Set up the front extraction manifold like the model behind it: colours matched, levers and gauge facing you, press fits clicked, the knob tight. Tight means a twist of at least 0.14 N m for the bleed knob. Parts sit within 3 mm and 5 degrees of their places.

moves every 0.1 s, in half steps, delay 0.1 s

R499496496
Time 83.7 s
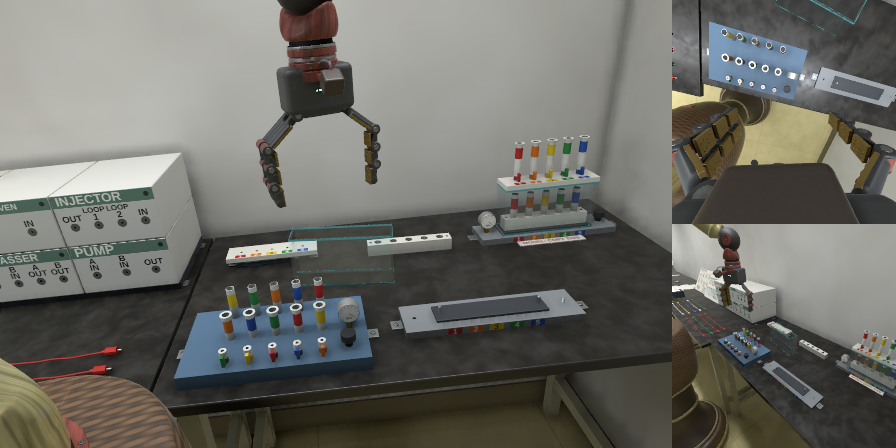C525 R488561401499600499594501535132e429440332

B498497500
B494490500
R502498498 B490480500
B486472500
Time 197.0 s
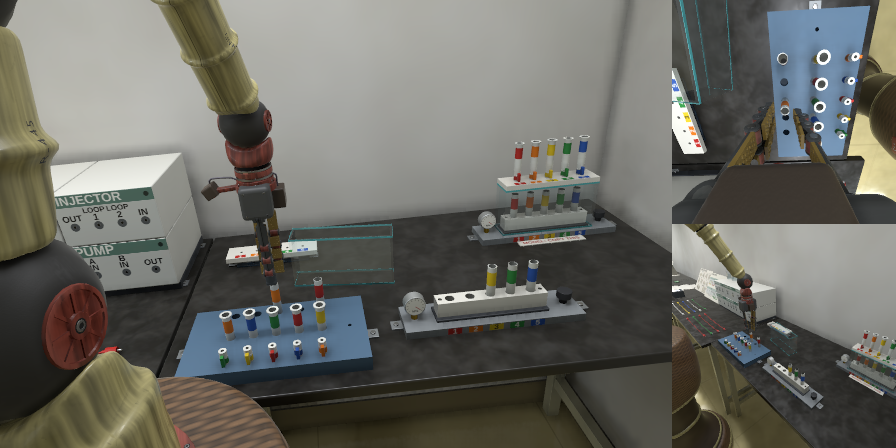C525 R457608428500600500506500400030e447457362

R500496498
hold
hold
hold
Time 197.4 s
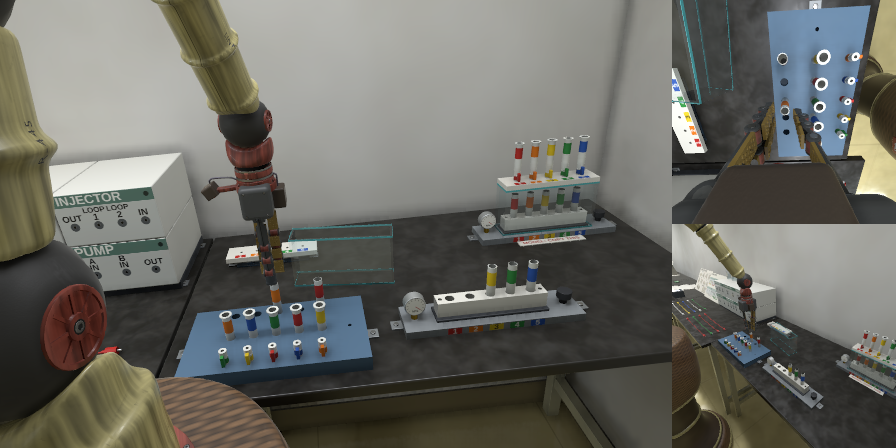C525 R457608428500600501506501400030e447457362

hold
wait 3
R499508494
R499518494
R499528494
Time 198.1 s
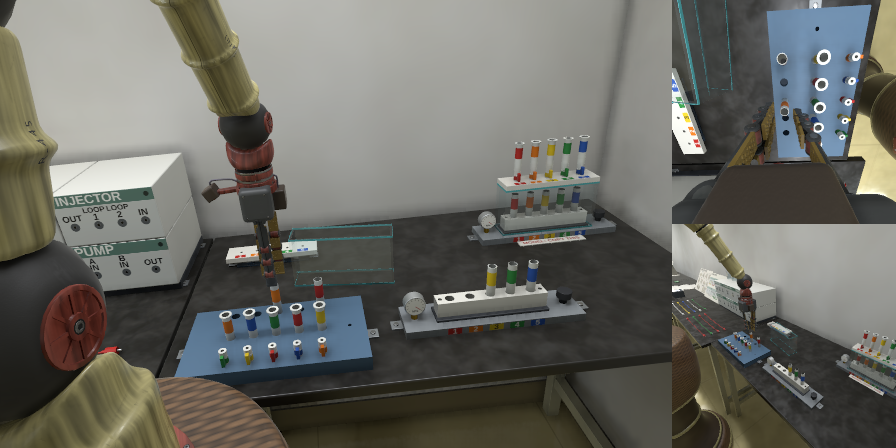C525 R457610427500600500506500400030e447458363

R499532496
R499526496
R500514498
R500504498
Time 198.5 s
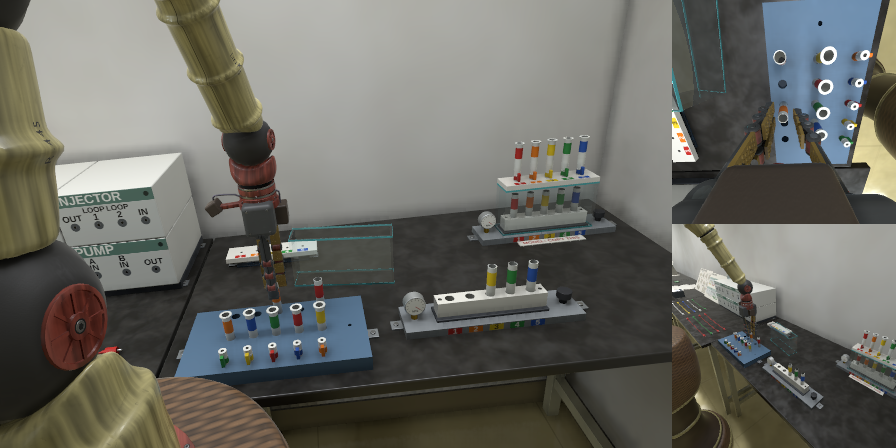C525 R458616427500600500506500400030e448461367

hold
hold
R500496498500498500477
hold
hold
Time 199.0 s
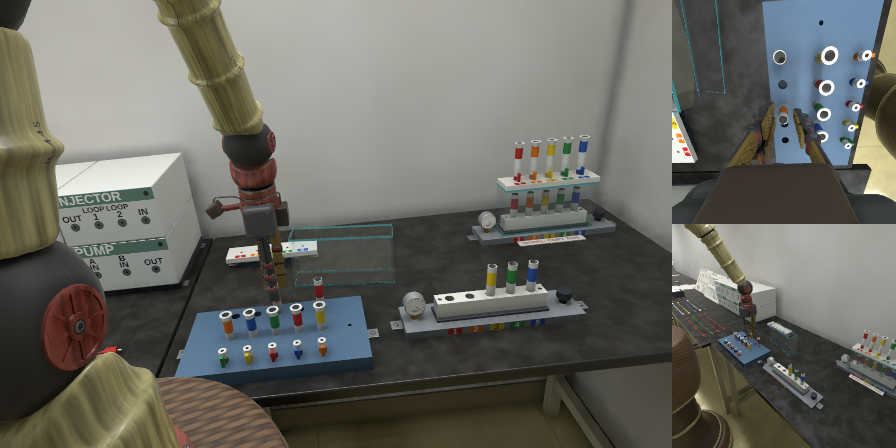C525 R458616427500600500507500400030e448461367

hold
hold
hold
hold
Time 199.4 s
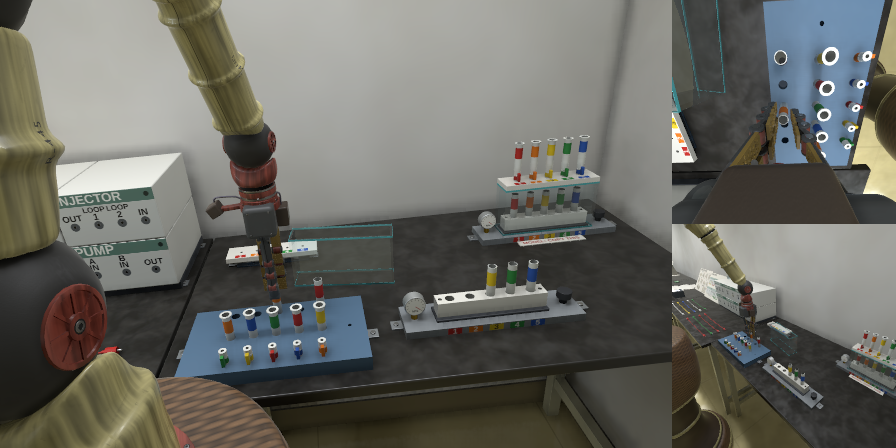C525 R458616427500600500507500400015e448461367

hold
hold
hold
R499482496
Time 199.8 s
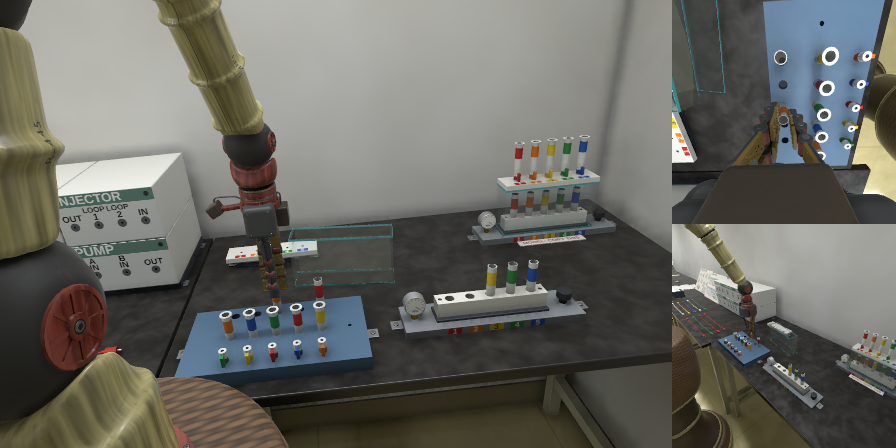C525 R458616427500600500507500400014e448461367

R497462496
R498434498
R501414496
R511404496
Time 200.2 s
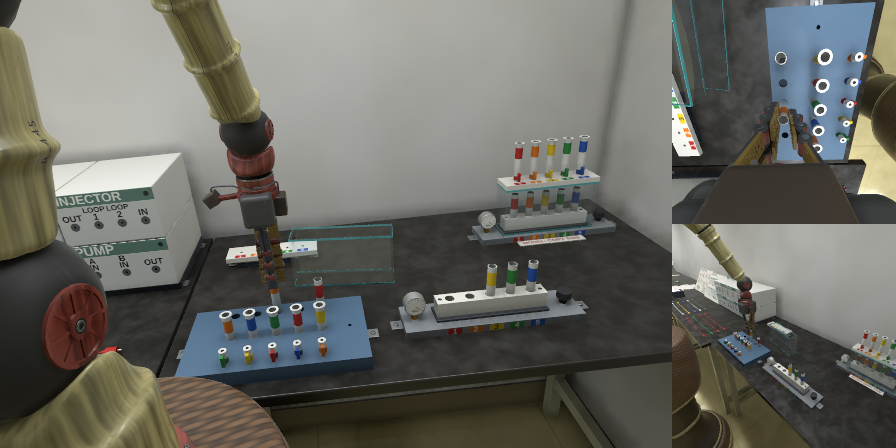C525 R458607427500600501507501400014e446455359

R526406496
R550426494
R572450492
R592478490
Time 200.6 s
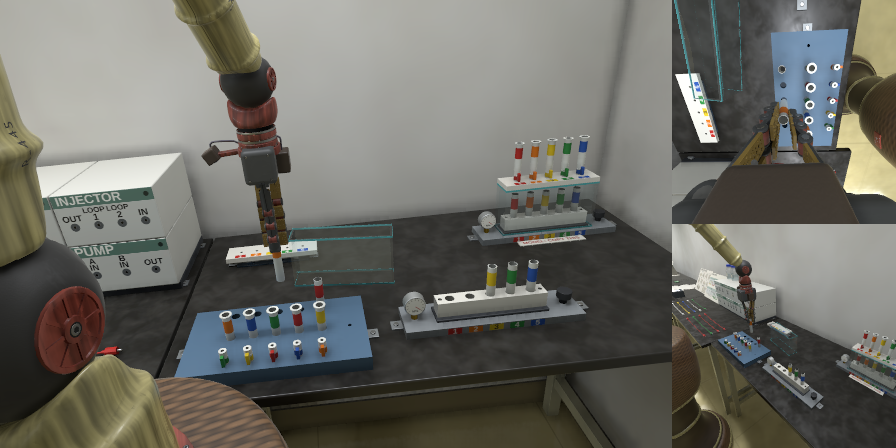C525 R465589426499600501507501400014e449448350

R602494489
R604504488
R604506488
R604508488
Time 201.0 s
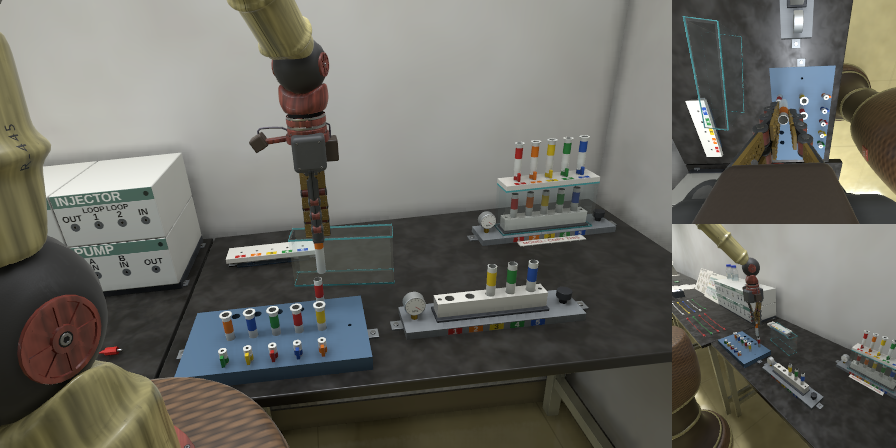C525 R487589425498600501507501400014e458451352

R601508487
R601506487
R604506488
R604506488
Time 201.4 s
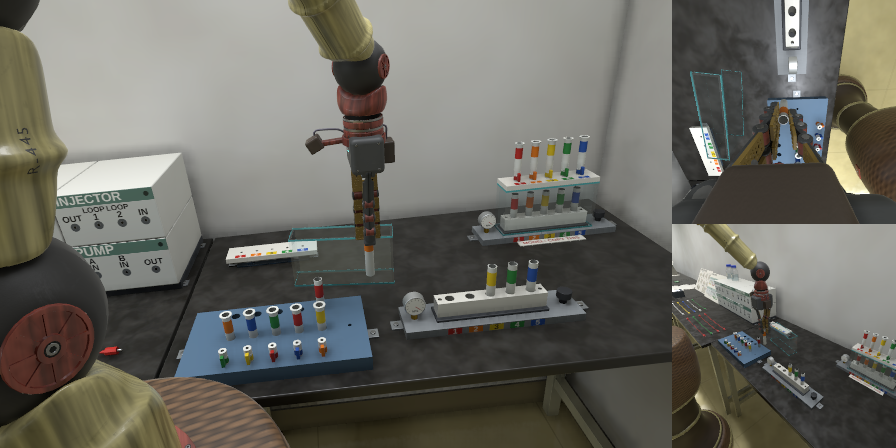C525 R509591423498600501507501400014e469454354

R604508488
R602508489
R600506489
R593506488
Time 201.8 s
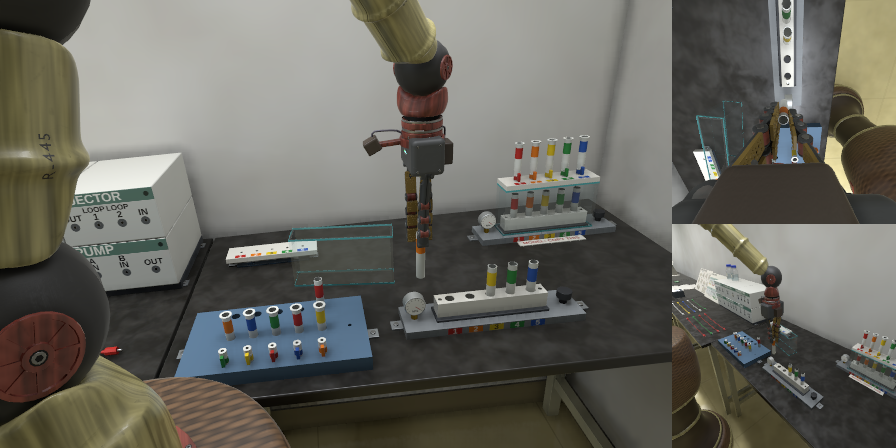C525 R532593421498600501507501400014e481460357

R581510488
R558520492
R536528496
R515526495
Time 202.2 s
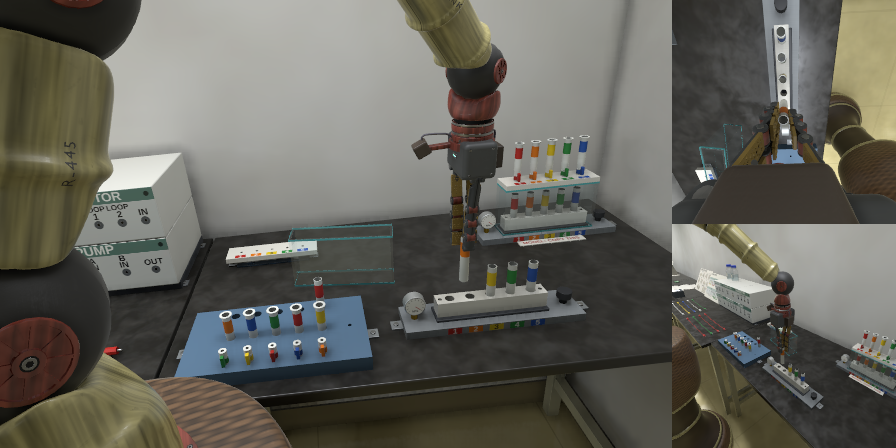C525 R548597420499600501507501400014e489466359

R504518497
R500506498
hold
hold
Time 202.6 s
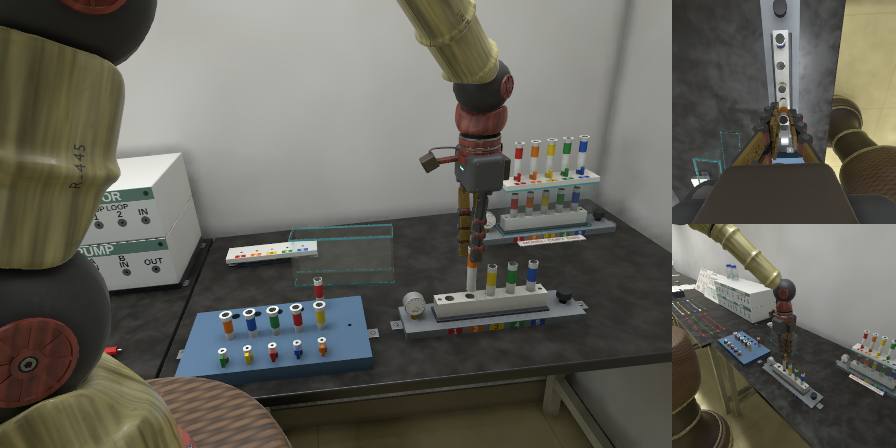C525 R549601420499600501507501400014e490468359

hold
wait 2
R496500501500500498500
R496504501
R496504501
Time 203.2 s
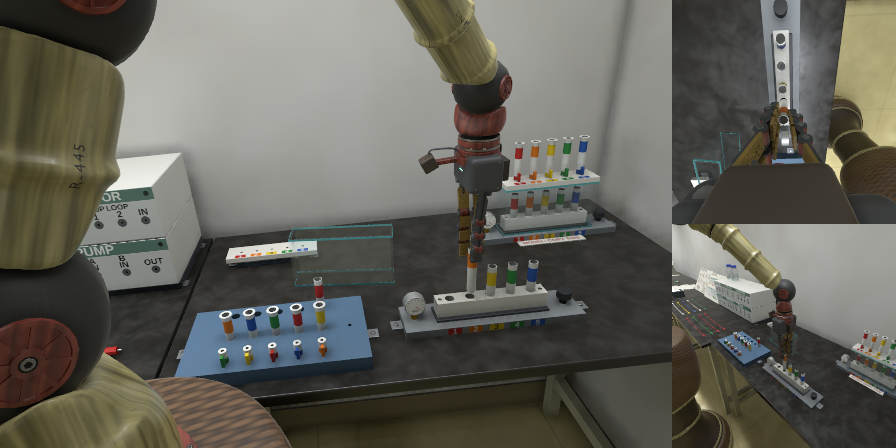C525 R549602420500600500507500400014e490468360

R498500498
R499502496
R499504496
R500506498
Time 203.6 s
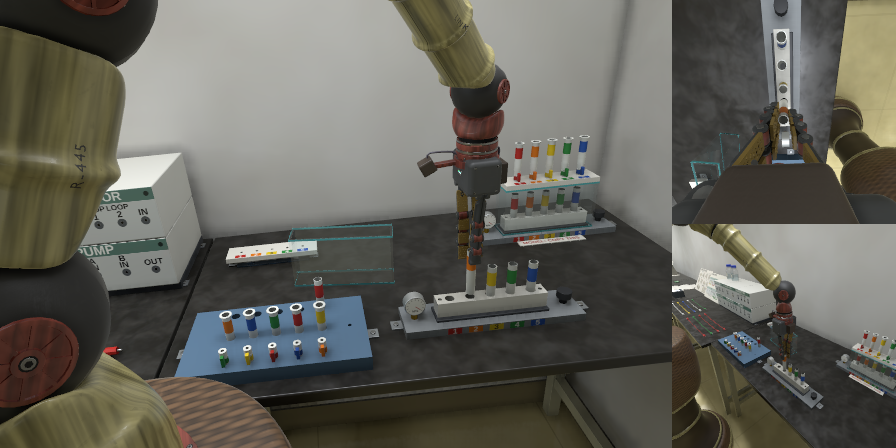C525 R549603420500600500507500400014e490469360

R498504498
R498506498
R497504496
R499502496
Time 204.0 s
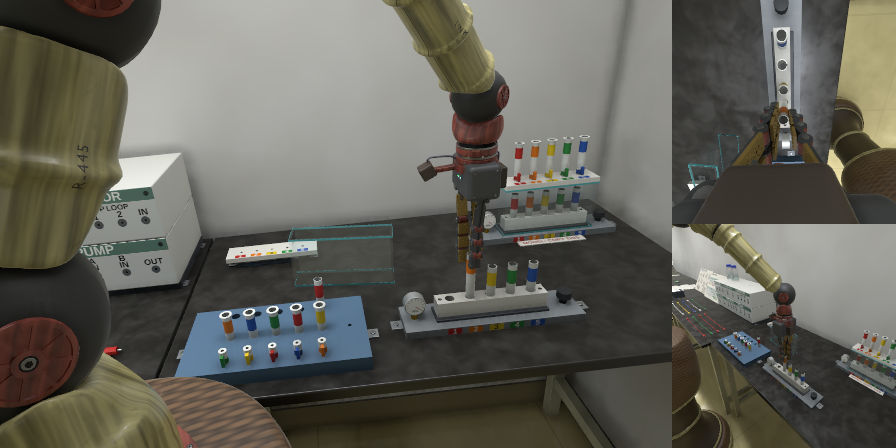C525 R548605421500600500507500400014e491470361

hold
hold
hold
R498504498
R498512498
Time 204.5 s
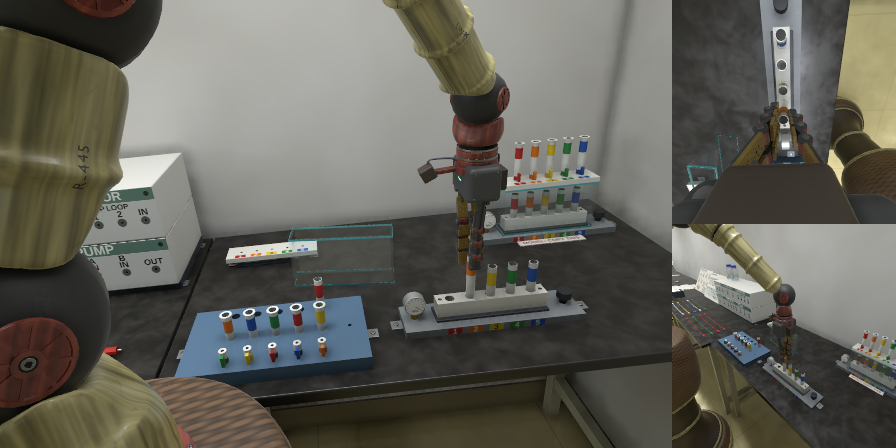C525 R549605421500600500507500400014e491470361

R500520498
R500522498
R499518496
R497510496500500500512
